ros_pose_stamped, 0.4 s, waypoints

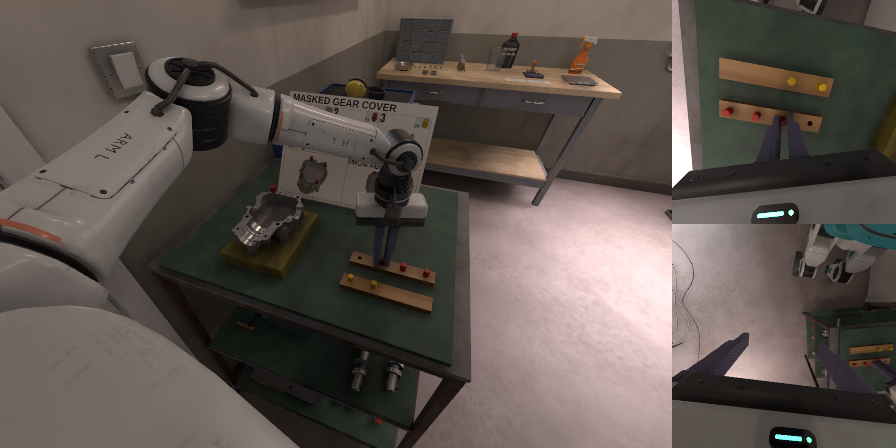R 401 -263 1172, 0 0 -100, 0 100 0, 128. L 537 193 900, 0 0 -100, -54 84 0, 11. Base. Head 34 41. Camera 140 47 1358, 63 43 -65, 56 -83 0
right_pose: {position: {x: 0.4006, y: -0.2634, z: 1.1718}, orientation: {x: 0.000, y: -1.000, z: -0.001, w: 0.000}}
right_gripper: {position: 0.1280}
left_pose: {position: {x: 0.5373, y: 0.1927, z: 0.9003}, orientation: {x: 0.280, y: -0.960, z: 0.001, w: 0.001}}
left_gripper: {position: 0.0114}
base: {forward: 0.0000, left: 0.0000, turn_left: 0.000}
head: {pan: 0.596, tilt: 0.711}

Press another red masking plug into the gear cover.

left_pose: {position: {x: 0.5380, y: 0.1969, z: 0.9337}, orientation: {x: 0.280, y: -0.960, z: 0.001, w: 0.001}}
left_gripper: {position: 0.0004}
